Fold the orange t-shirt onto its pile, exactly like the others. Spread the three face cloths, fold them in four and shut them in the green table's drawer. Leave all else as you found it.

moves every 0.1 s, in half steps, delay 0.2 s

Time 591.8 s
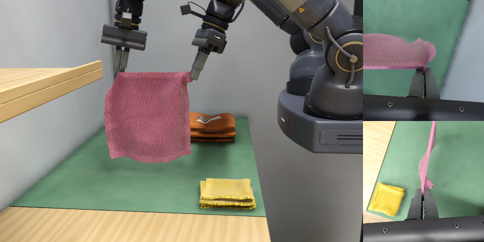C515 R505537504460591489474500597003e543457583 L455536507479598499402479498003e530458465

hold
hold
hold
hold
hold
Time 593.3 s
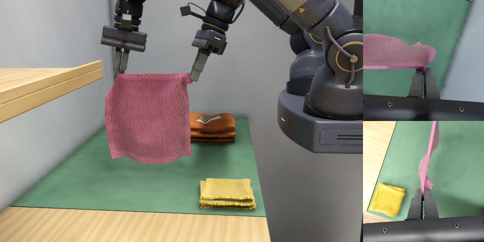C515 R505538503460591489474500597003e542458582 L455537506479598499402479498003e530458464

R500514485 L501516487
R501514487 L501516487
R502514488500500500500 L502516488
R501516491 L504516494
R503516497 L504516498
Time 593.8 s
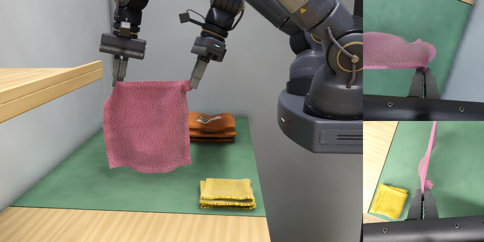C515 R504542499461591489473500596003e539460578 L455541502479598499402479498003e530459462

R504512505 L502514506
R504512509499500498500 L504512509e489512500
R504512516501502497500 L506512515
R507514517 L506514519
R508514519500504500500 L507514523
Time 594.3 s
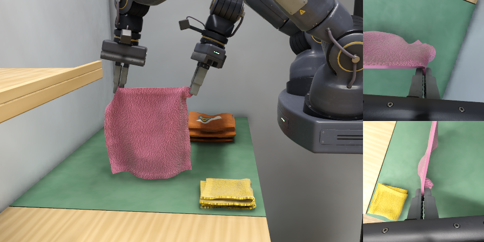C515 R504546499461592489474500597003e538462576 L455545503479598499402479498003e529460462

R507514523499504498500 L508516525
R507518527501504497500 L507518527500498500500
R506522532501504497500 L506522532
R508524536501506497500e496508523 L507524538
R508524542501506497500 L507526545497500499500
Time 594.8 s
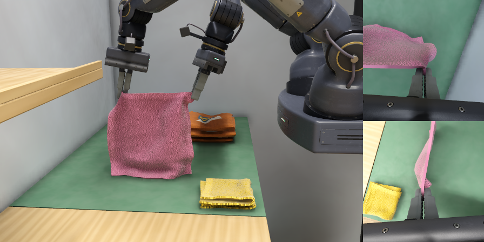C515 R505551505463592491477500597003e538462579 L457550509479598499402479497003e527462466

R510528546500506496500 L508528546
R509530548500508496500 L507530549496500502500
R509532548500508496500 L509532548496498502500
R511536547500506496500 L510534550
R508538546502506495500 L509538548496500502500
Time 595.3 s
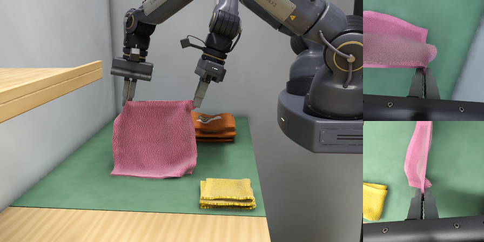C515 R507558516465594494484500599003e538464586 L458558521480598497402479498003e523466475

R507538545502508495500 L507538545496502500500
R508542546502508495500 L508542546496502500500
R508542546500508496500 L508542546496500502500e486542545
R510544546500506494500 L508544546494502502500
R507544545500506494500 L507542545494502500500
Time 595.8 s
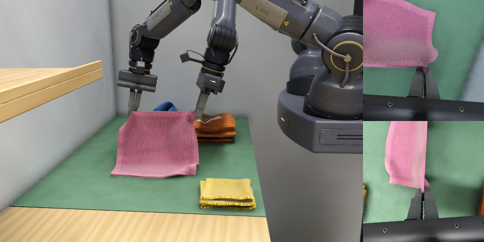C515 R509569529469595497490500599003e538466592 L460569534480598493402480499003e521474487

R506544543500508496500 L509544544494502500500
R508544542500510496500e492528523 L509544544494502500500
R508544542500510496500e492532527 L509544544494502500500
R508544540500510496500 L506544543494502502500
R507542538500508496500 L508544540494502502500
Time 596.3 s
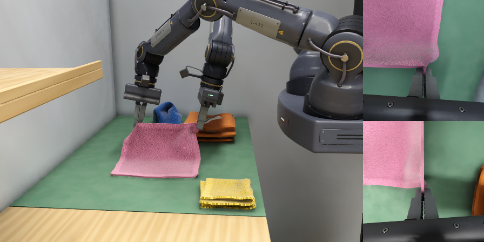C515 R510582541474597499497500600003e536472598 L461582546480597487402480502003e519486501

R506540536500508496500 L509540537494502500500
R507536534500506496500 L507534534
R508534529500506496500 L506532530496502502500
R505532528500504496500 L507530527496504502500
R506530526500504494500 L506528526
